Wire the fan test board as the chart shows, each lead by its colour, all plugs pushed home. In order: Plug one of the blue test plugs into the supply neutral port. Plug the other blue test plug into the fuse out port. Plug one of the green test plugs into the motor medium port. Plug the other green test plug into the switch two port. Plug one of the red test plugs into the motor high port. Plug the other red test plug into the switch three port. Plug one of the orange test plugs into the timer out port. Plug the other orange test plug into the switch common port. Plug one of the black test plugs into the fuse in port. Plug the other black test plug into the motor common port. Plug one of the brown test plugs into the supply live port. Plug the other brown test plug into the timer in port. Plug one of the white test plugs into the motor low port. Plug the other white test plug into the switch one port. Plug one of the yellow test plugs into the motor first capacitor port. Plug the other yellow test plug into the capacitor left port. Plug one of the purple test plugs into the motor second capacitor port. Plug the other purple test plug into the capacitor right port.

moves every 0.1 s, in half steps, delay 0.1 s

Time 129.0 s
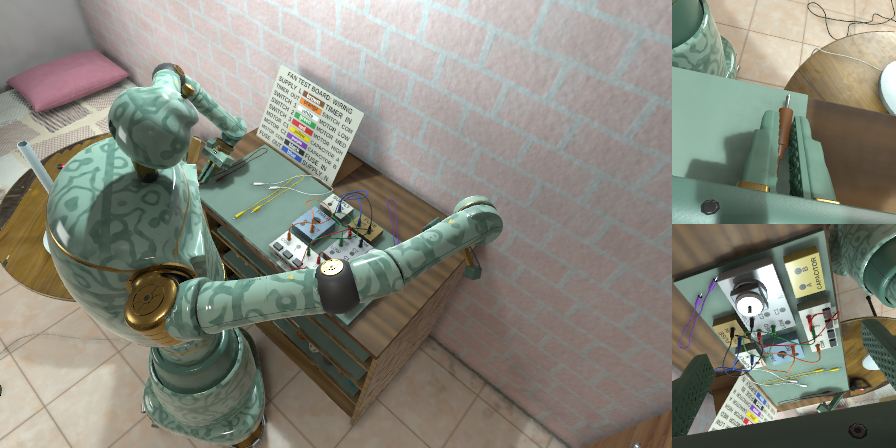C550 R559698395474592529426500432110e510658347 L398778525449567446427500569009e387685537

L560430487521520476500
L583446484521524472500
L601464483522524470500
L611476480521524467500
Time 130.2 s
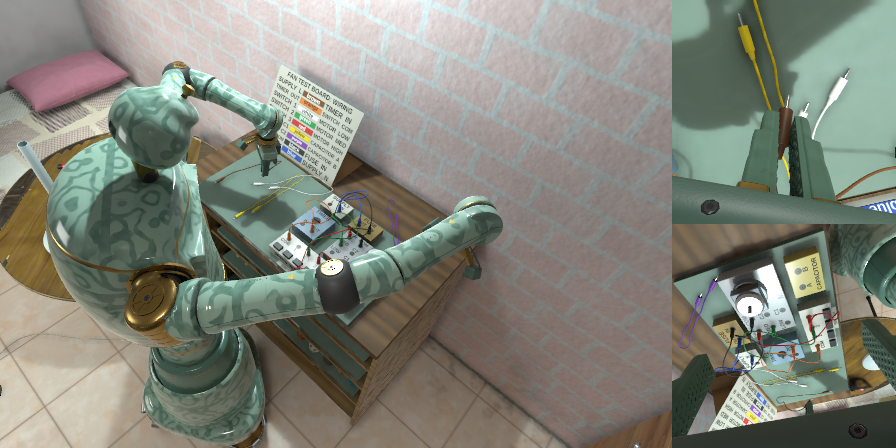C550 R559698395474592529426500432110e510658347 L459756514493600498470500595009e396687538

L620476473508524462500e556530496
L620476473506526461500e551532494
L618476473504526460500
L614484473502524460500
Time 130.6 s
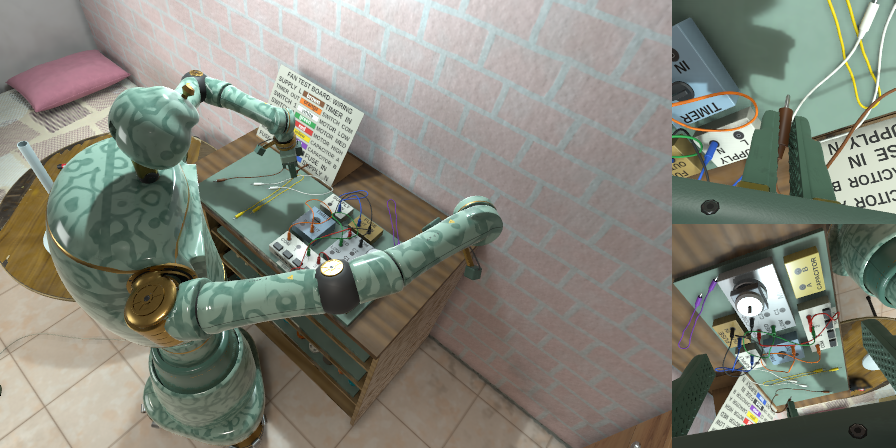C550 R559698395474592529426500432110e510658347 L484750509520598503487500599009e408693537

L608496477500524459500
L588522483499524462500
L562546487498522464500
L535566493497520466500
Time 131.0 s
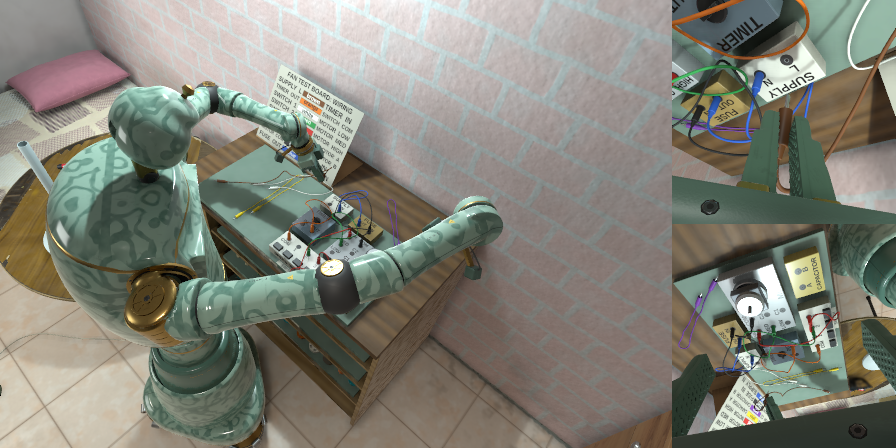C550 R559698395474592529426500432110e510658347 L506750504546589497505500600009e415701534

L519574497497516472500
L507570499497512481500
L502558501498508488500
L497540501
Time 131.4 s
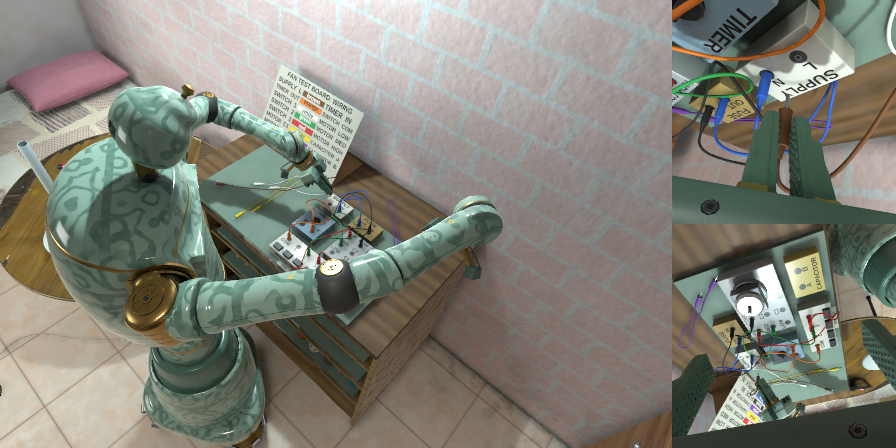C550 R559698395474592529426500432110e510658347 L512763503561578489517501599009e412708532

L497524501
L497512501
L498504499
hold
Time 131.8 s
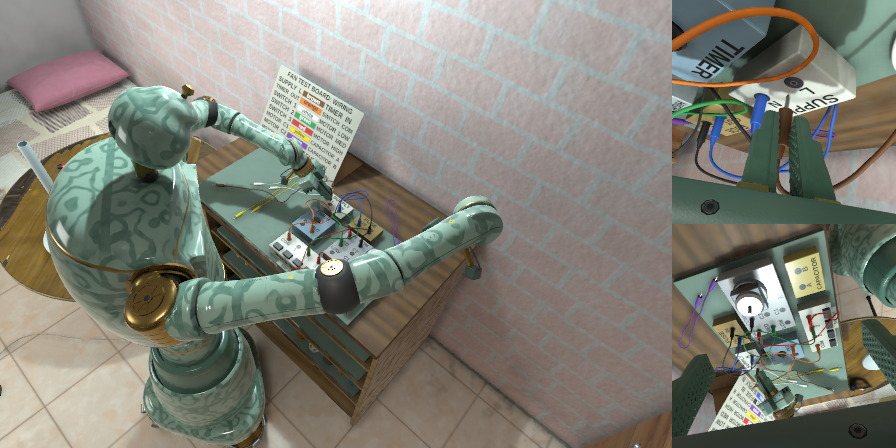C550 R559698395474592529426500432110e510658347 L512769503563577488519500598009e411710531

hold
L497500501
L499504502
L498508504
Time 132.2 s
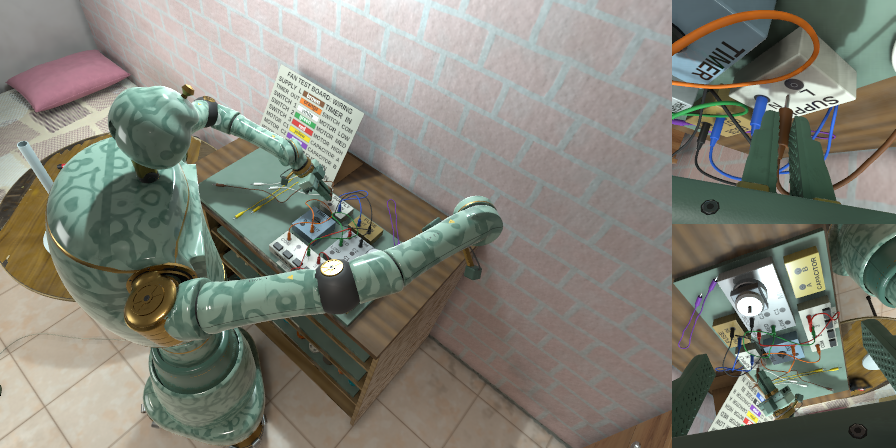C550 R559698395474592529426500432110e510658347 L512769503563577488519500598009e411710531

L498510504
L499510502
L498510499
L498512499
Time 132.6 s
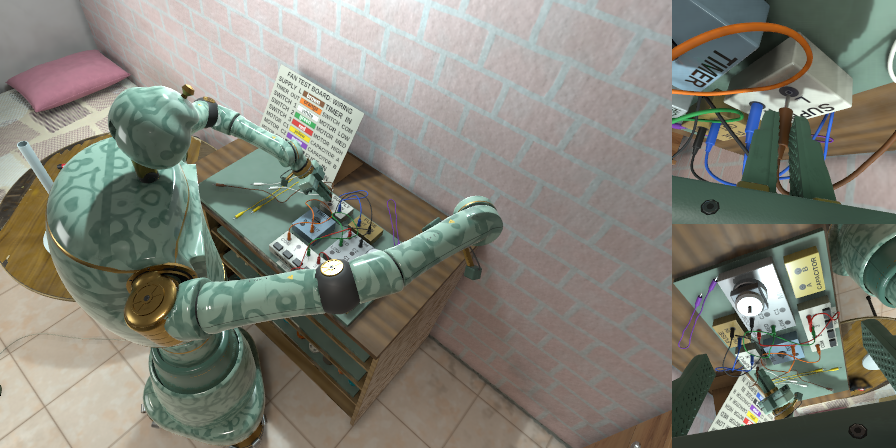C550 R559698395474592529426500432110e510658347 L512771503563577488519500598009e411711531

L498512499
L498514499
L498514499
L498516499
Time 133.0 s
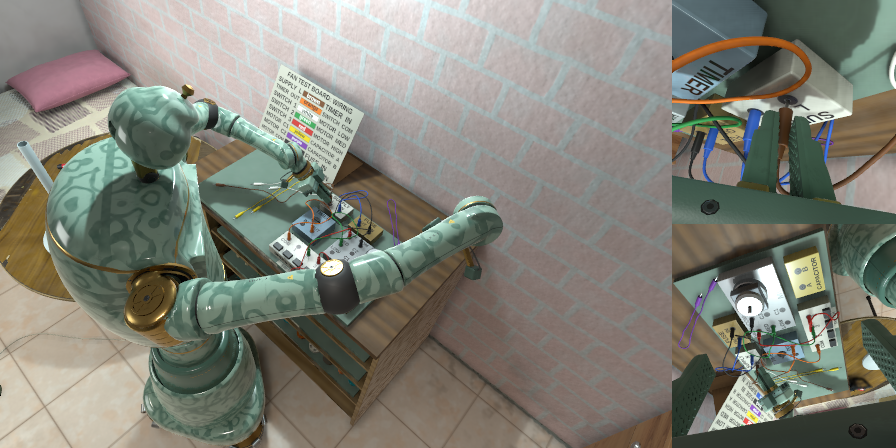C550 R559698395474592529426500432110e510658347 L512773503564576488519500598009e411712530

L496516498
L498520499
L498524499
L498524499
